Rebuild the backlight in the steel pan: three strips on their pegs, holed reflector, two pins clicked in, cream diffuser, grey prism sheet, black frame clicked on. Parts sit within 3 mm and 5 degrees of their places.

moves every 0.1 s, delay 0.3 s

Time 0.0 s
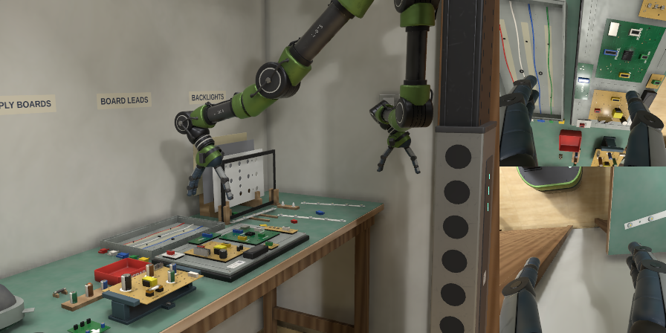C508 R644583753500600500415500552126t500425646i512574647m488574647e635523676 L466582649500600500585500448126t500575645i512426647m488426647e520496616

R501499499 L501499499
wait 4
R500500499
hold
hold
hold
L501500498t500499500i500501500m500501500
R498502495500496498500 L501502497502504503500t500491500i500509500m500509500
R495506490499492494500 L500506494503509506500t500488500i500512500m500512500
R491513481497484488500 L500512489505518511500t500489500i500511500m500511500
R487518474496478483500 L501516484506525515500t500489500i500511500m500511500
R485522468495472479500 L504516479506532518500t500489500i500511500m500511500
R484524465494470477500 L507513476504536519500t500489500i500511500m500511500
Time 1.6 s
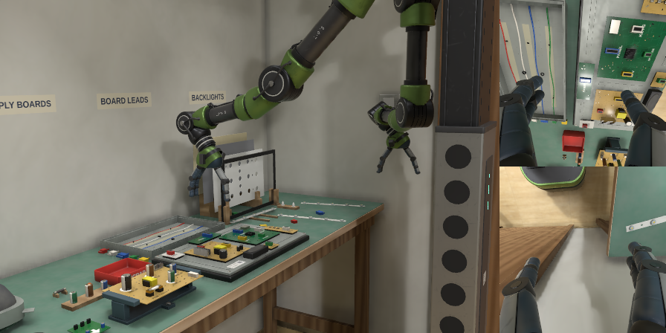C508 R643584750506600499411505546126t500425646i512574647m488574647e635523674 L466584648495600503581506441109t500564646i512438647m488438647e524500614

R485524463494469476500 L511506472501538519500t500489500i500511500m500511500
R486524462494468476500 L515498468498539519500t500489497i500511496m500511496
R489523458494467478500 L520489464495539518500t500489493i500511492m500511492
R492523454494467481500 L524481461492538518500t500488487i500513486m500513486
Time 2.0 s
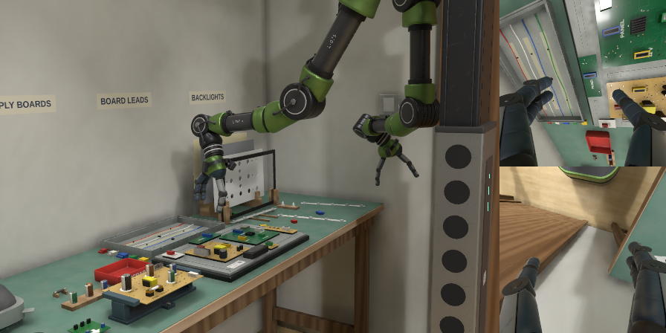C508 R638591740530595498406530516126t500425646i512574647m488574647e638523667 L467589642479597513552523417084t500551646i512450647m488450647e541513604

R499521448492468488500 L527473458488537517500t500488486i500512487m500512487
R506519444489470494500 L528468457486535516500t500489490i500511491m500511491
R513516442486474500500 L524469462486529513500t500489495i500510496m500510496
R519513441483478505500 L519475471489521509500t500498498i500501499m500501499
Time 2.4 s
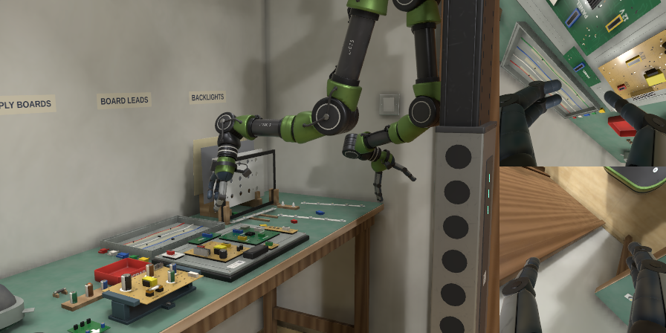C508 R636599727550586507416550481126t500425646i512574647m488574647e646522663 L473584631467593518509522403051t500535634i512467634m488467634e562522591

R523511441481481508500 L512484482493512506500t500488494i500509497m500509497
R525509442480482509500 L506492491496506503500t500498499i500501500m500501500
R526509444479482510500 Lt500488495i500509497m500509497
R526508448479483509500 Lt500501503i500501501m500501501
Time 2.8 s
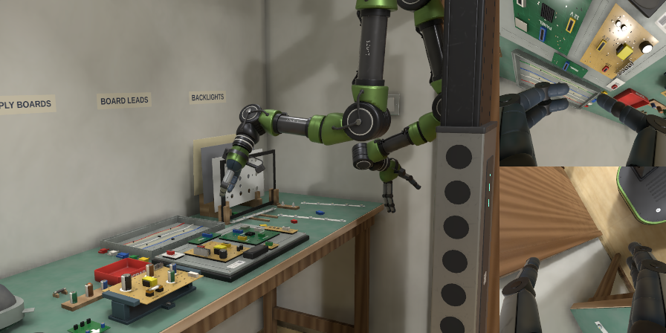C508 R640603708547588506424543452126t500425646i512574647m488574647e663517658 L479576620461591516480509402035t500526628i512474630m488474630e576523582

R522506458482486508500 Lt500495499i500505499m500505499
R517504468486490506500 L501499500t500504504i500498502m500498502
R510502481 Lt500503502
R505501490
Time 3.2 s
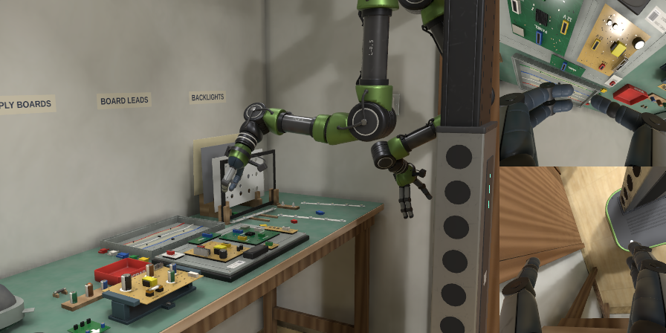C508 R648606691538592494432523431126t500425646i512574647m488574647e681509659 L480575619461591516478507403023t500520627i512480629m488480629e578523581

hold
hold
hold
hold
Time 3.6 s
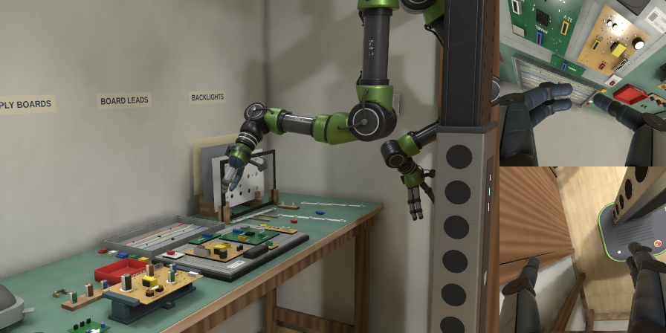C508 R650607687536593489435516426126t500425646i512574647m488574647e686507662 L480575619460591515478507403027t500523629i512478630m488478630e578523581

hold
B501500494
B502501485
B503502473
B503502463
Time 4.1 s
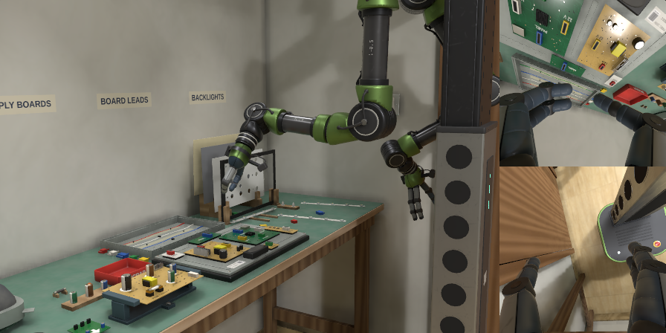C508 R651607686535593489434516426126t500425646i512574647m488574647e686507661 L480575620461591516478507403028t500523629i512478630m488478630e577523581

B504502453
B506503445
B507503437
B507503430
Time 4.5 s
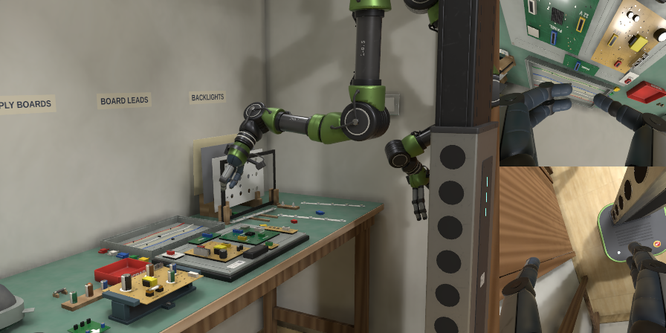C508 R656607683534593485427516434126t500425646i512574647m488574647e688507654 L479575635462591520468507406028t500523629i512478630m488478630e572523586

B508504425
B508504422
B508504420
B508504420
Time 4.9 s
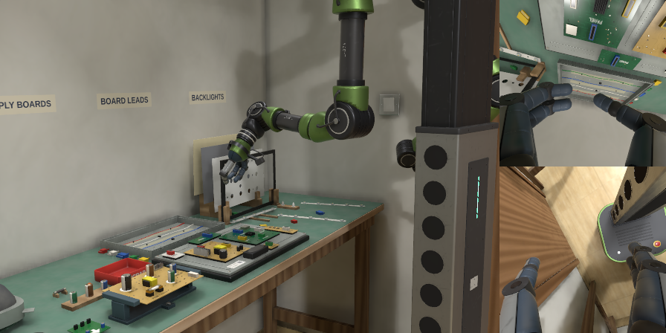C508 R665607676530593478415516450126t500425646i512574647m488574647e691507641 L482575665467591527449507414028t500523629i512478630m488478630e563523597

B509504421
B508503424
B507503429
B507503435
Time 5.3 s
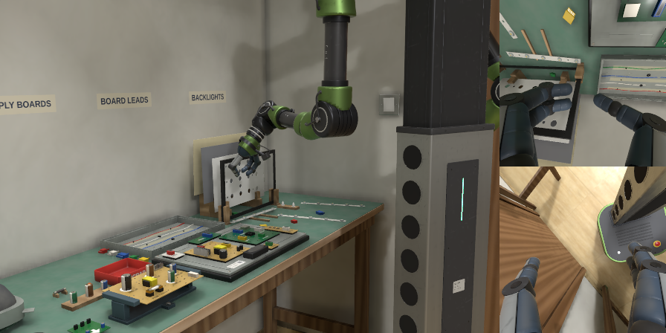C508 R674607665524593472406516471126t500425646i512574647m488574647e691507625 L493575697475591534430507429028t500523629i512478630m488478630e556523613

B506503442
B505503450
B504502459
B503502469
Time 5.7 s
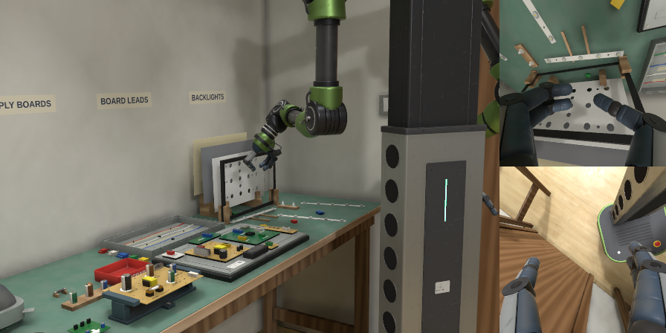C508 R679607654518593468402516491126t500425646i512574647m488574647e688507612 L508575722482591538418507444028t500523629i512478630m488478630e553523627

B502501481
B501501492
hold
hold
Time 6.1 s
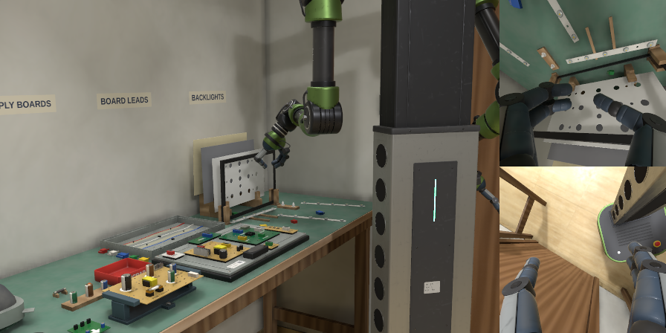C508 R680607649515593466401516500126t500425646i512574647m488574647e685507605 L517575732485591540413507452028t500523629i512478630m488478630e553523633

hold
R500504499e500504500 L500504499e500504500
R500511500e500511500 L500511500e500511500
R500521500e500520501 L500521500e500519500
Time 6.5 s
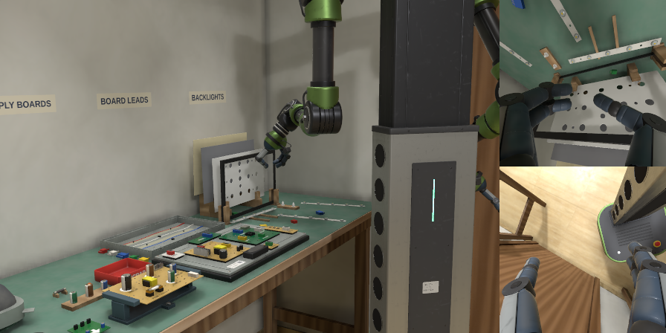C508 R680607649515593466401516500126t500425646i512574647m488574647e685507605 L517575733486591540413507452028t500523629i512478630m488478630e553523633

R500529500e499526502 L500529500e500525500
R500532500e499529502 L500532500e500528500
R500531499e499530501 L500532499e500529500
R500530499e500529500 L500530499e500529500
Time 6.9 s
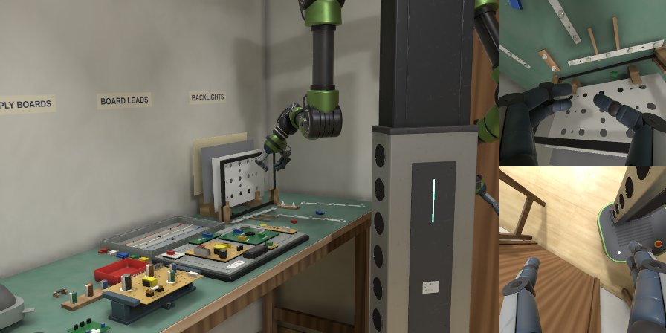C508 R680612649515593466401516500126t500425646i512574647m488574647e685512606 L517580733486591540413507452028t500523629i512478630m488478630e553528633

R500529499e500529500 L500529499e500529500
R500527499e501528499 L500526499e500529500
R500521500e502525497 L500520500e500528500
hold
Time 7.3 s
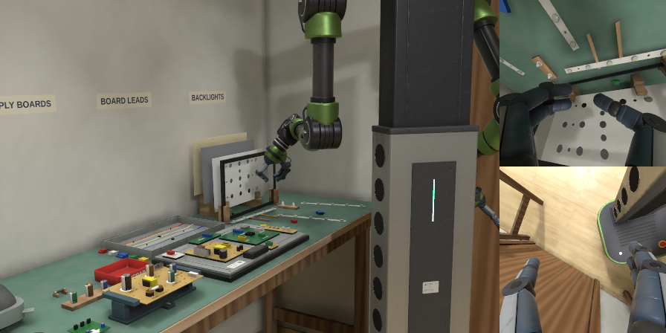C508 R680622649515593466401516501126t500425646i512574647m488574647e684521606 L517590732486591540413507452028t500523629i512478630m488478630e553537633

hold
hold
hold
L499502500498504501500
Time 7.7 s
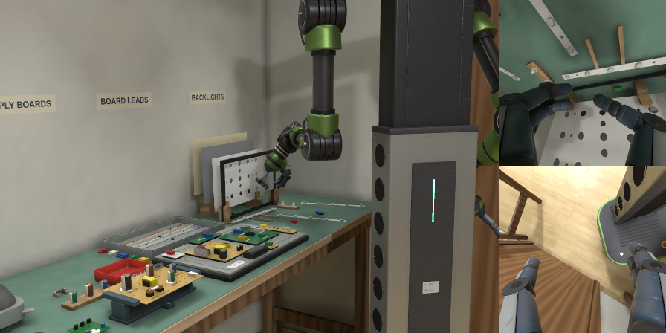C508 R680627649515593466401516500126t500425646i512574647m488574647e685527605 L517595733486591540412507452028t500523629i512478630m488478630e553544633

L497505501496510501500
L495509503493519503500
L493512505490526504500
L492514506488532505500
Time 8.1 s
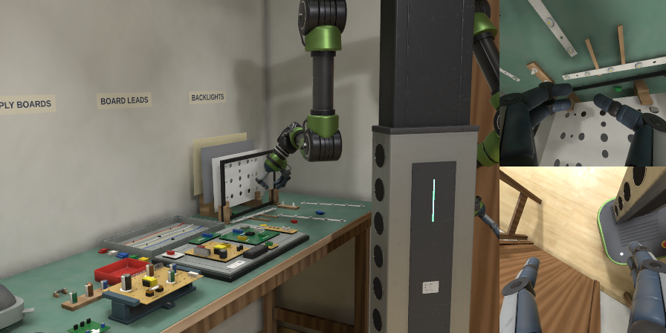C508 R680627649515593466401516500126t500425646i512574647m488574647e685527605 L517596733487591538410505457028t500523629i512478630m488478630e553544634

L491515507487536505500
L490516507486538506500
L490517507486538506500
L490517507486538506500
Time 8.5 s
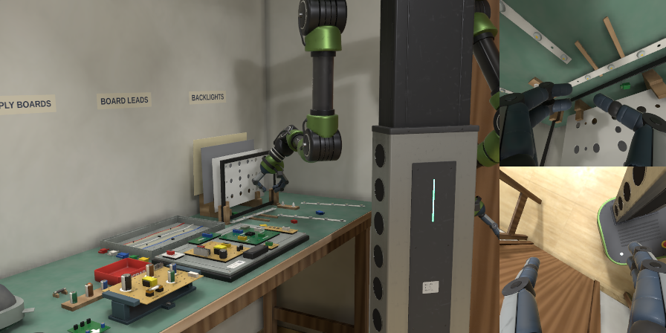C508 R680627649515593466401516500126t500425646i512574647m488574647e685527605 L515600734494595531401498485028t500523629i512478630m488478630e553544635

L491516508486538506500
L491516507486538506500
L492515507487536506500
L493513506490530505500
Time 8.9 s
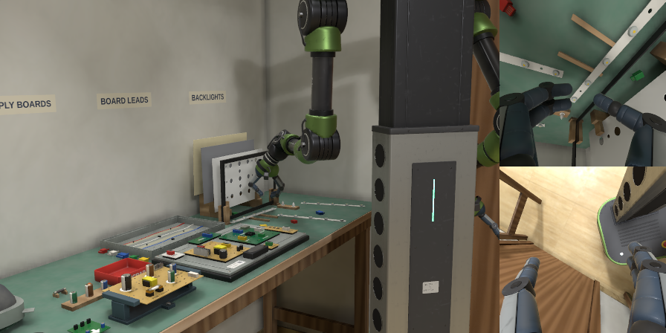C508 R680627649515593466401516500126t500425646i512574647m488574647e685527605 L512606737498599517404494527028t500523629i512478630m488478630e552544639

L495509504492522504500
L496505502495513502500
L498502501498507501500
hold
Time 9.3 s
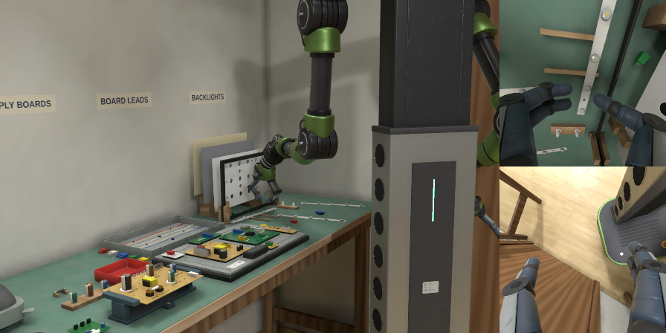C508 R680627649515593466401516500126t500425646i512574647m488574647e685527605 L510610738496600505419494559028t500523629i512478630m488478630e550543643

hold
hold
hold
hold
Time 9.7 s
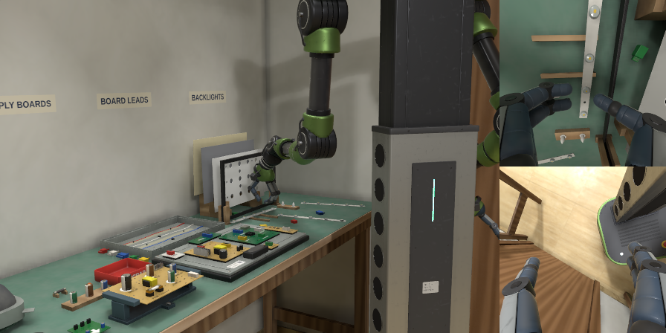C508 R680627649515593466401516500126t500425646i512574647m488574647e685527605 L510611739496600504423495564028t500523629i512478630m488478630e550543644

L495505497500499500500
L490512495
L488519494
L489523495500499500500
L493523497
L496520498
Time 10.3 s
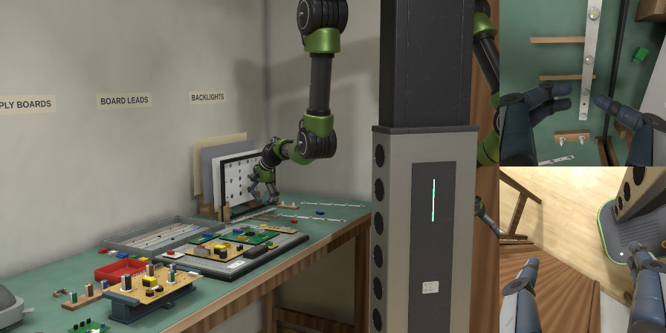C508 R680627649515593466401516500126t500425646i512574647m488574647e685527605 L508613738496600503423495563028t500523629i512478630m488478630e550543644

L499514499
L500510499
hold
hold
